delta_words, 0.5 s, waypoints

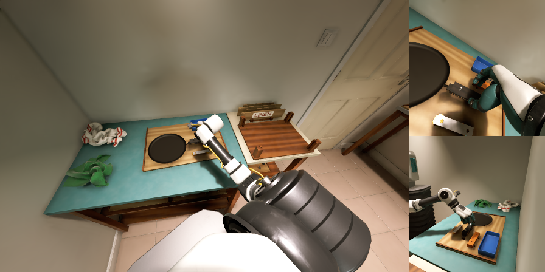R -25 604 556, -18 98 1, -20 -5 98, 38, tips 15 20 124, 24 74 126, 6 74 126, -10 40 66, -21 39 60. Base. Head -38 47. Camera 1493, 1 74 67, 100 -1 0

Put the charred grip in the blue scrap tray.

R right 1 down 36t500500500i500499500m500501499r500499499l500500500 B500500500 E501500
